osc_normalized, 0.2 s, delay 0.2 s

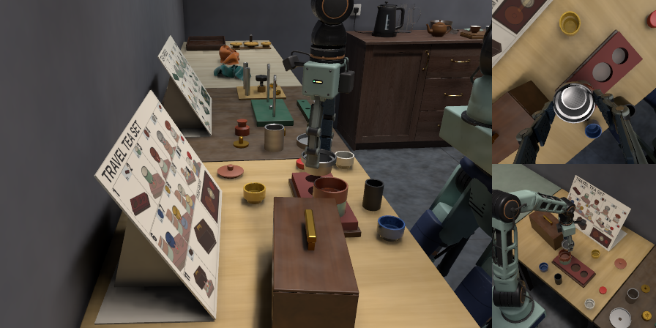R 450 74 173, 1 1 -100, -51 -86 -1, 70. Base. Camera 659 846 518, -7 -90 -43, -100 8 0

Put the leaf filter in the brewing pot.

[-0.026, -0.001, -0.065, -0.006, 0.003, 0.011, 0.11, 0.000, 0.000, 0.000]
